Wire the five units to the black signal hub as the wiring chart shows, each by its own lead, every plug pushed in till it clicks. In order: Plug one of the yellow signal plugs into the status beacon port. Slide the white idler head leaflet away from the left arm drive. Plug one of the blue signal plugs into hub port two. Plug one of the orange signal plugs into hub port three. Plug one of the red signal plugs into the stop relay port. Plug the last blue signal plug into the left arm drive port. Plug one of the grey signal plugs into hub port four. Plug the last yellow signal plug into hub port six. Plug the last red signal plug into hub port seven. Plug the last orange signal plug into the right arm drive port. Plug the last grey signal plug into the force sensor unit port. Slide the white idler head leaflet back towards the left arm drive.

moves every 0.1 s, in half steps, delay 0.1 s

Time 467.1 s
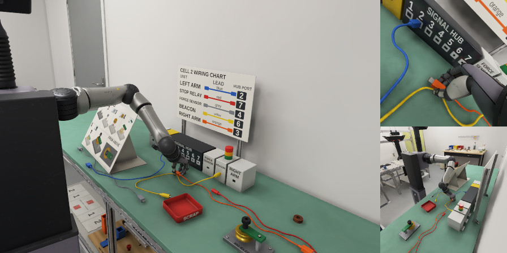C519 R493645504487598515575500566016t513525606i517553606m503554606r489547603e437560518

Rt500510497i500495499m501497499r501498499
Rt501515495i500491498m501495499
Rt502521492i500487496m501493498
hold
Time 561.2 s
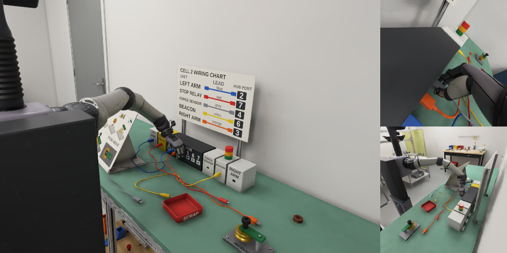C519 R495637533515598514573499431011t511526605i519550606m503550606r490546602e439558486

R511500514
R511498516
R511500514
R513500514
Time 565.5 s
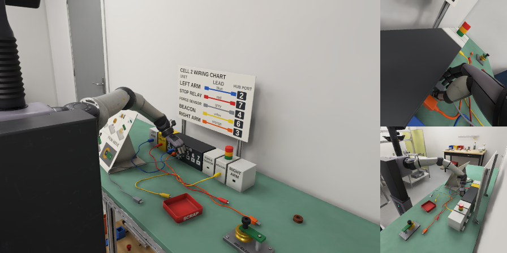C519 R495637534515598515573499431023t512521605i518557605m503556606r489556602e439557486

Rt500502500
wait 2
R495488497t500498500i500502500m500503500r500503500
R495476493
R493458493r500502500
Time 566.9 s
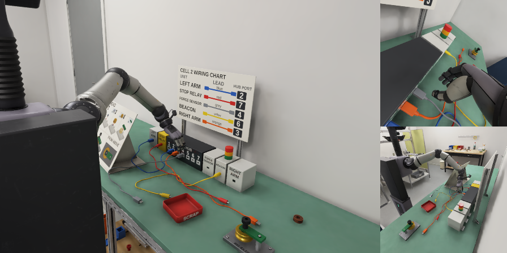C519 R494623526519596522562506422026t512520605i518558605m503559606r489559602e433538483

R495498430525538501500
R497500431523536504500e503460481
R498504433520536506500e513466481
R496508438516538507500e519474484
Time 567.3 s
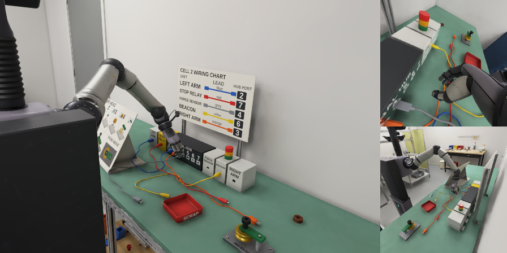C519 R493623514524592532543519412026t512520605i518558605m503559606r489559602e431530480

R497512440510540510500e522484488
R495514440507540513500e519492492
R492514436503540514500e515496495
R485512430497536515500e513492493
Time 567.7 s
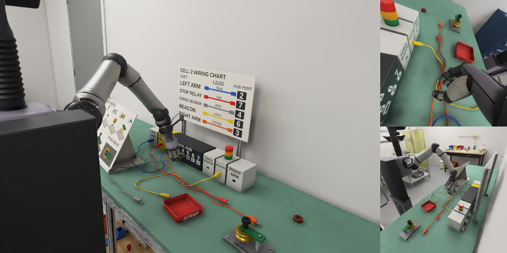C519 R493625503527591533519528406026t512520605i518558605m503559606r489559602e434526478

R475510419491534516500
R464506407485532519500
R457506402479532520500
R454504399475530521500
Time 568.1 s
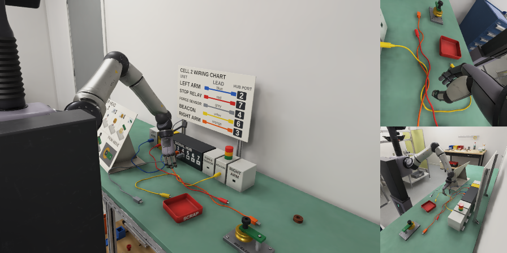C519 R488627487523595522493524403026t512520605i518558605m503559606r489559602e436523476

R453504399475530519500e496504503
R456504405477528517500e497506505
R459504414478526512500e501508506
R469504435481518510500
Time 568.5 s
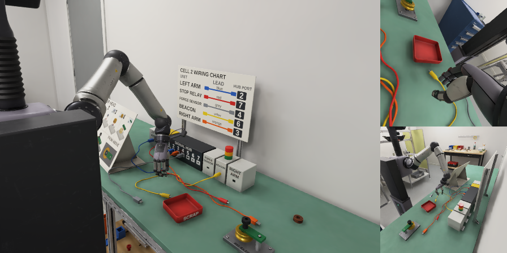C519 R480628469515599505474508404026t512520605i518558605m503559606r489559602e436524476

R479502453487512507500
R489500476493506503500
R494498489
hold
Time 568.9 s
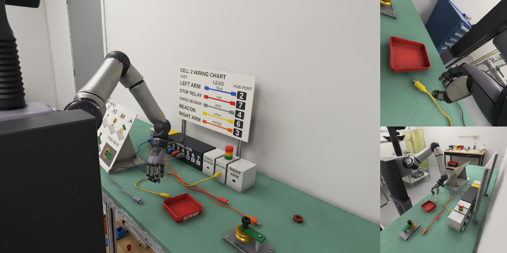C519 R477629462511599496467500406026t512520605i518558605m503559606r489559602e437524476

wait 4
R500500500
hold
hold
hold
R504510497
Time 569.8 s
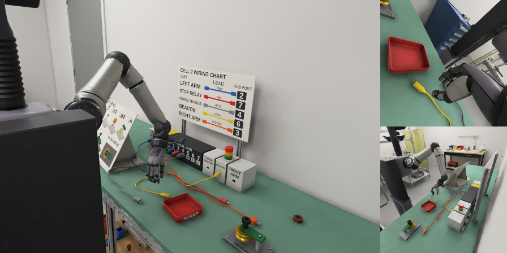C519 R477629461511599496467500406026t512520605i518558605m503559606r489559602e437525476

R511524496
R521540494500502500500
R525552493
R523554492
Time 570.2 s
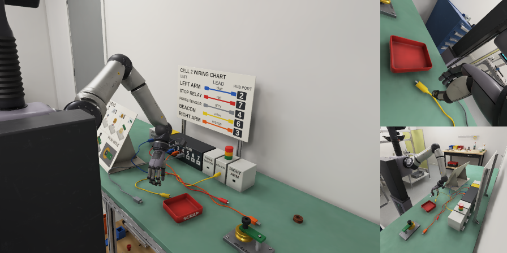C519 R478633461511599496466499406026t512520605i518558605m503559606r489559602e440528478

R517550493502500500500
R509542494
R504536497
R500528498
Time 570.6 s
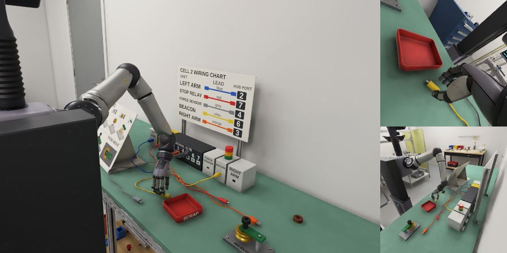C519 R482643460511599496466500406026t512520605i518558605m503559606r489559602e446536480

R498518500
R498510498
hold
Rm501500500
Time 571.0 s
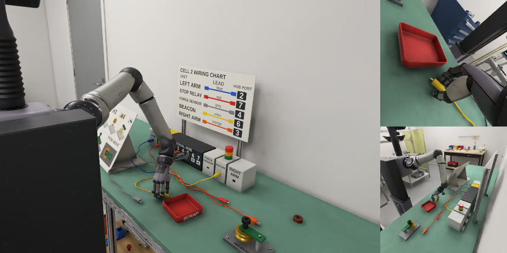C519 R482646460511599496466500406026t512520605i518558605m503559605r489559602e447538480

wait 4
R500502500m500501501
hold
Rt500506500i500494500m500496501r500495500
hold
Rt500506500i500494500r500495500
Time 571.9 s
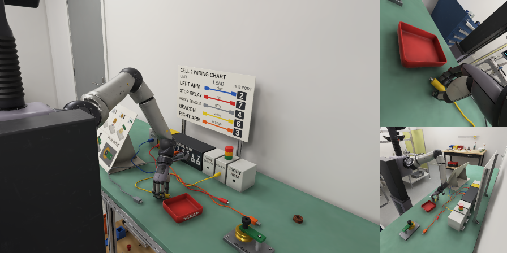C519 R482646460511599496466500406021t512523605i518556606m504558605r489557602e447538480

Rt500505500i500494500m500495500r500495500
Rt500505500i500494500m500494500r500495500
Rt500501500i500499500r500495500
Rm500495500r500495500
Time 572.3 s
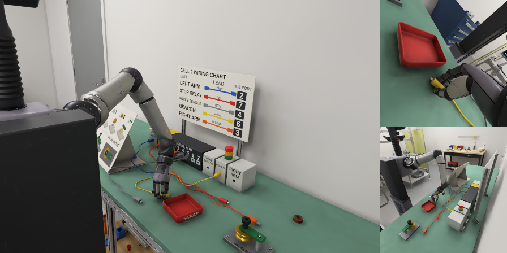C519 R482646459510599496466500406013t512527605i518551606m504554605r489551602e447538480

Rt500500499m500494500r500495500
Rr500495500
Rm500497499r500494500
Rt501509498i499494498r500499500
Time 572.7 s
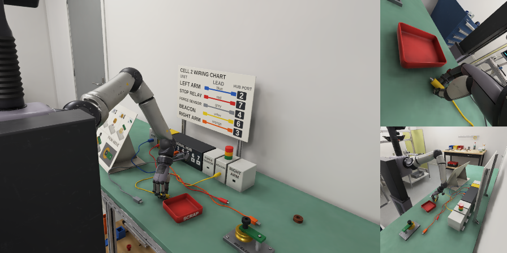C519 R482646459511599496466499406013t512525605i518552606m503551606r489545603e447538480

Rt501516496i499491497m500497498
Rt502520493i499488496m500496498
Rr501499499
hold
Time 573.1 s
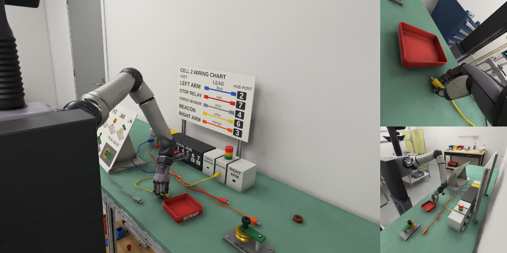C519 R482646460511599496466500406010t513528604i517551606m503550604r489545603e447539480

Rr500498499
hold
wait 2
R498490500
R498476500
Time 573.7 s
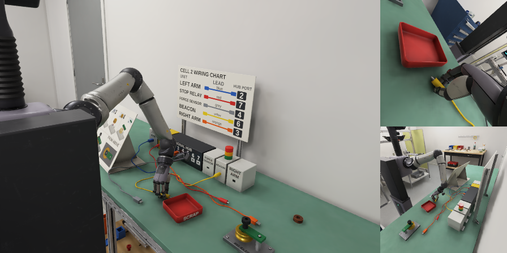C519 R482646460511599496466500406010t513528604i517551606m503550604r489545602e447538480

R498456500
R498440500500498500500
R499432504502494500500
R502434510504488497500
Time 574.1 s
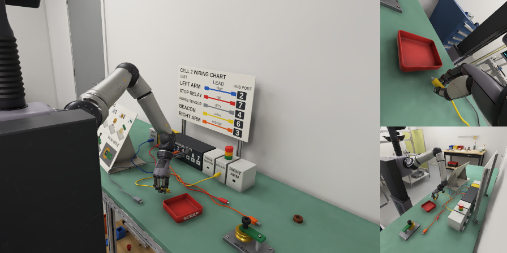C519 R482639460511599496467500406010t513528604i517551606m503550604r489545602e444534479

R504448520507480495500
R507462527511472492500
R508474533512466490500
R509478537512462488500e466478492
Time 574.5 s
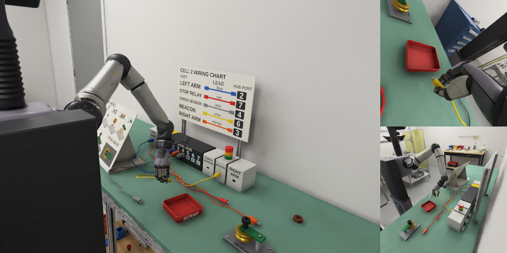C519 R484630464514599503479506402010t513528604i517551606m503550604r489545602e437526478

R509480539512460486500
R509482539512460486500
R509482537511462484500
R509482537509462482500
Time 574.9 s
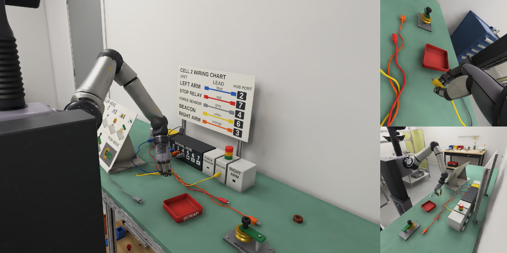C519 R486626472521596516507514401010t513528604i517551606m503550604r489545602e429522476

R512482541509462482500
R514486544509462482500
R517492556507462482500
R523500567503462483500
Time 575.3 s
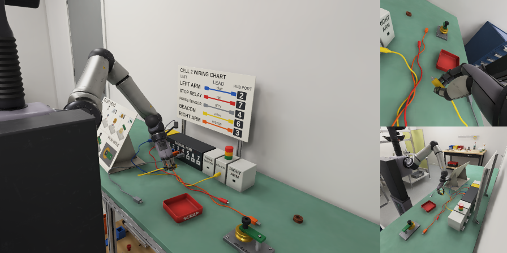C519 R488624479526593525528517406010t513528604i517551606m503550604r489545602e423522476

R527508578501464486500
R528512582498466488500
R523512567499474492500
R517508546499482494500
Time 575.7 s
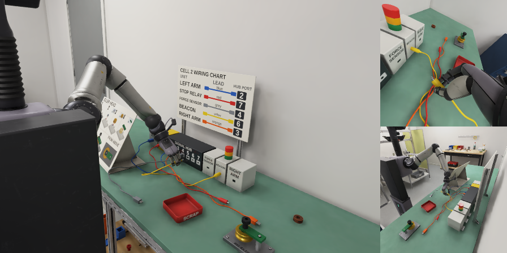C519 R494626495528591531551513415010t513528604i517551606m503550604r489545602e420530481

R508504523
hold
hold
hold
R504498509496496503500e516498499
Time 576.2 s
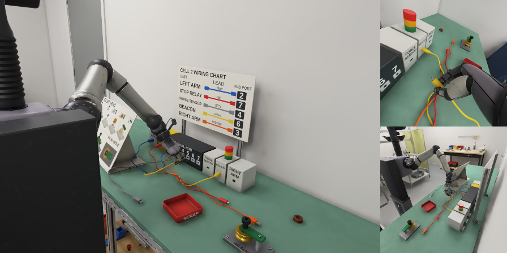C519 R495626498528591532555512417010t513528604i517551606m503550604r489545602e420532481

R508498521489490504500e525500501
R513496538481484508500
R517496550476478511500
R521496557472474513500
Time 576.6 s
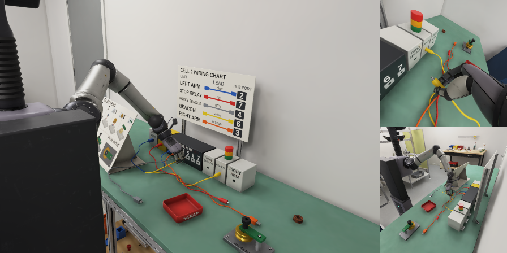C519 R496626502523594526560508420010t513528604i517551606m503550604r489545602e425533482

R523498557472474515500
R523500555474474515500
R521506549478478512500
R517520535485484509500
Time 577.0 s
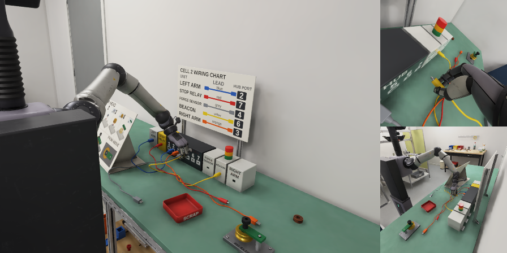C519 R500627511512598514570502428010t513528604i517551606m503550604r489545602e432536483

R512534522491490506500
R508544511
R507546507
R505540503
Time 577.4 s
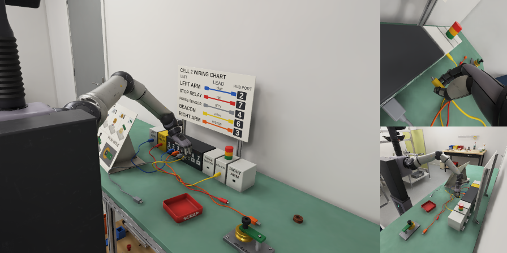C519 R503633516507600507575499434010t513528604i517551606m503550604r489545602e439545484

R502528502
R500516500
hold
hold
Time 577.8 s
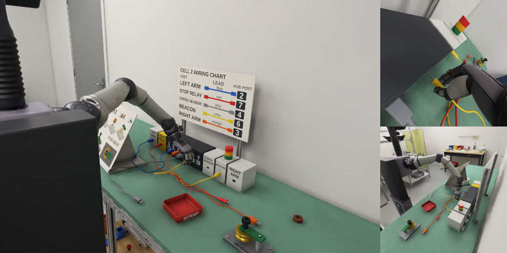C519 R503638517507600507575500434010t513528604i517551606m503550604r489545602e440549485

hold
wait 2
R500496500502500498500
R503494504
R505494505
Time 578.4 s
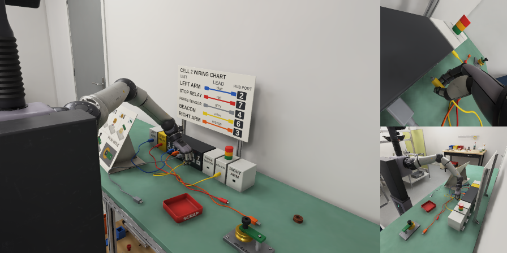C519 R503638517507599508575500434010t513528604i517551606m503550604r489545602e440549485

R507496505
R507498505
R507498507502500500500
R507498505
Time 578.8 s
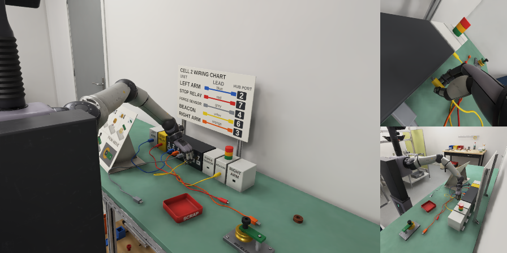C519 R505638518508599508575499434010t513528604i517551606m503550604r489545602e441550485

R505498505
R505498503
R503498504
R505498503
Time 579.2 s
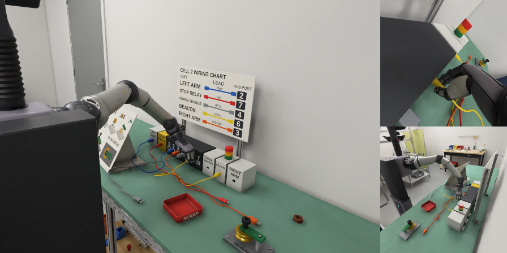C519 R506638519508599509575500434010t513528604i517551606m503550604r489545602e442551485

R505498503
R505498505
R505498505
R500498500
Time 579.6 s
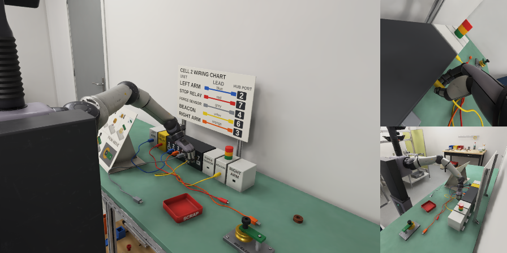C519 R506638520508599508575500434010t512528604i517551606m503550604r489545602e443552485

hold
hold
hold
hold
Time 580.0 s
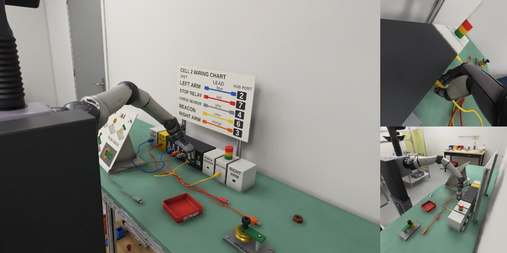C519 R506638520508599509575500434010t512528604i517551606m503550604r489545602e443552485

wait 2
Rt503526489i500484494m500493498r501496499
R500500502500498498500t504528487i500482492m501492497r501496498
R503500506t504529486
R503498507i498482492r501496498
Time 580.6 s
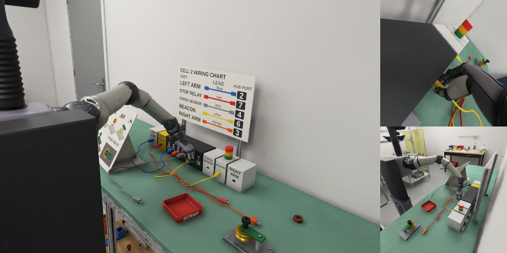C519 R507638520508599508575499434009t512528604i520550606m504550605r489545602e442552485

R506498509
R506498509
R507500507
R507498507
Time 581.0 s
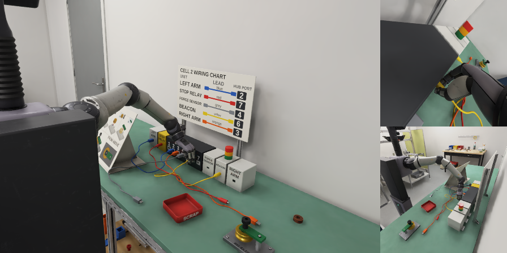C519 R507638521508599508575499434009t510528604i513550605m504550605r490544602e443553485

R510498508
R510498508
R500500500
hold
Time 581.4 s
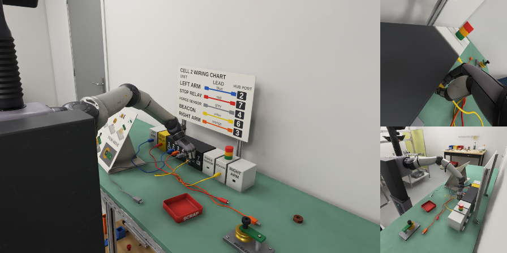C519 R507638521508599508575499434009t509528604i513550605m504550605r490545602e444554485

hold
hold
hold
R500498500500500500500
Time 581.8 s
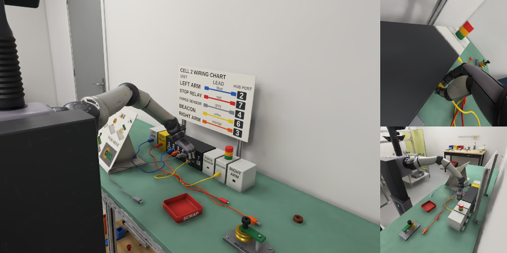C519 R507638521508599508576499435009t510528604i513550605m504550605r490544602e443553485

hold
hold
R502498502
R505498505
R507498507
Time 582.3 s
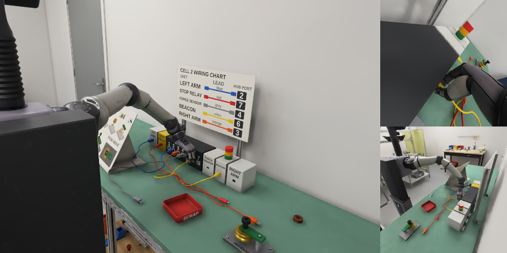C519 R507638521508599508576499434009t510528604i513550605m504550605r490544602e443553485

R510498508502500500500
R510498512
R513498514502500500500
R513500516
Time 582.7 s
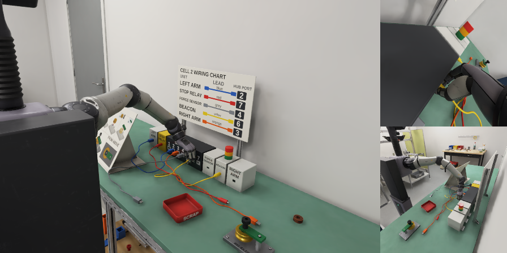C519 R508638521508599508575499434009t510528604i513550605m504550605r490545602e444554484

R510498512
R511498514
R513498516
R513498516
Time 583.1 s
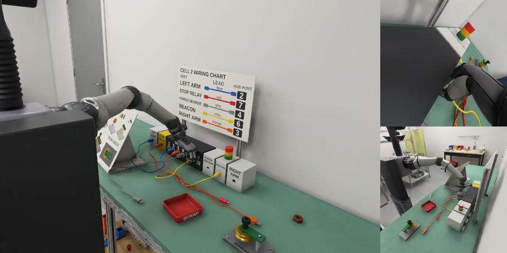C519 R508638522508599508575499434009t508528604i513550605m504550605r489545602e446556484

R502502502500500500500
R500500502
hold
hold
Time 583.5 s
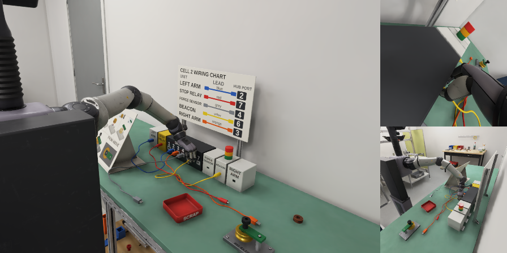C519 R508638522507599507575499433009t508528604i513550605m504550605r489545602e446556484

hold
hold
R498496502502498498500
R496496499
R491496498
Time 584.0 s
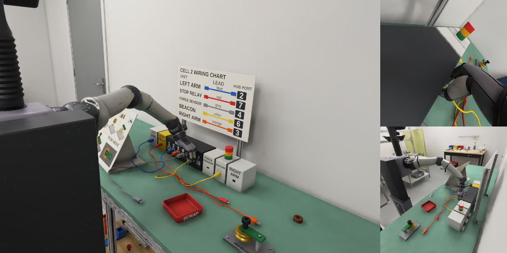C519 R508638522508599508575499434009t509528604i513550605m504550605r490545602e445555484

R491496496
R491496496t505530486
hold
hold
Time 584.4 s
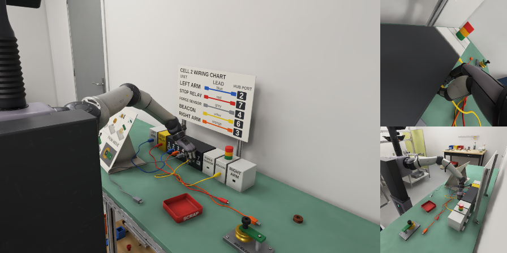C519 R508638521508599508575499434009t511529604i514550605m504550605r490544602e443553485

hold
hold
R497496496500500500500
Rt503529486i503481492m500492496r500497499
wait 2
Rt501518493i503487496m500495498r500498499
Rt500503499i501498500m500499500r501500500
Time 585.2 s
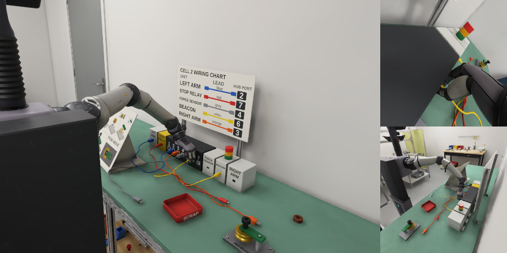C519 R508638521508599508575499434009t510528604i514551605m504550605r489544602e443553485

Rt500499500i499501500m500501500r500501500
R498498498t500498500i498502499m500503500r500503500
Rt500497500i499503500m500504500r500504500
R498498498t500493500i499505500m500506500r500509500
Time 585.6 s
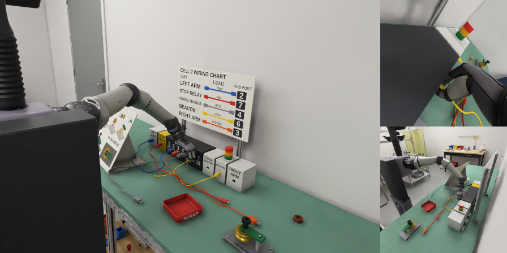C519 R507638521508599508575499434014t511526604i513553605m504552605r489546602e443553485

Rt501495500i501504500m500504500r500510500
Ri502502500r500508500
Rt501500500
Rt501500500
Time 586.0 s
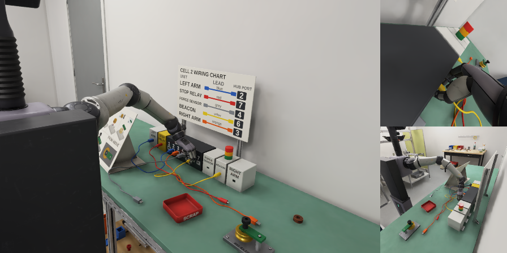C519 R507638521508599508575499434023t512521604i515557606m504557605r489557602e443553485

R498494498t501499500i502502500m500502500r500503500
R495484497r500502500
R493470495
R494452491
R497440484502502500500i501500500
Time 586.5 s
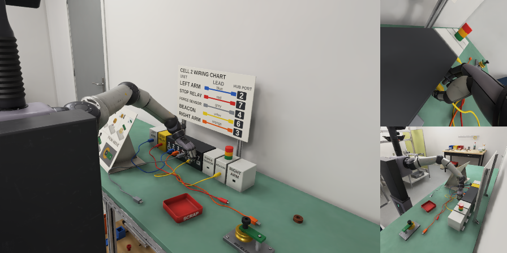C519 R507635521508599508575499434026t512520604i517559606m504558605r489559602e442549485

R501436471504508497500
R507446452505514493500
R515462426508524488500
R523478404512530486500
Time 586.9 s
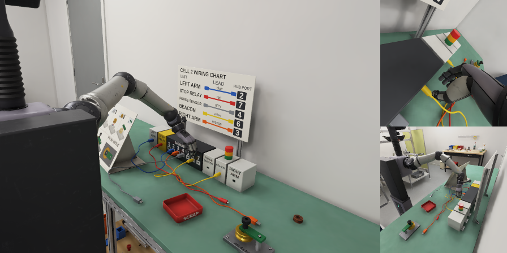C519 R508625515511599510572499430026t512520604i518559606m504559605r489559602e438540483

R528488389515536485500
R531492382517538485500
R530494378519538484500e499478492
R528496381519536484500e506480491
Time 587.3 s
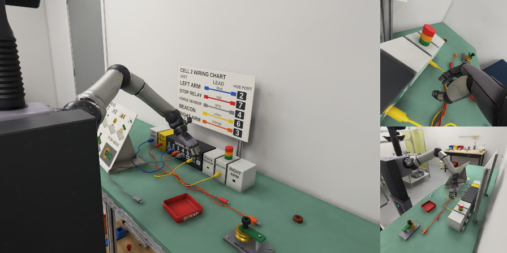C519 R513623497523596516555501417026t512520604i518559606m504559605r489559602e435535482

R526498389520534486500
R523498404518530488500
R517498428513522492500
R510498453507514495500
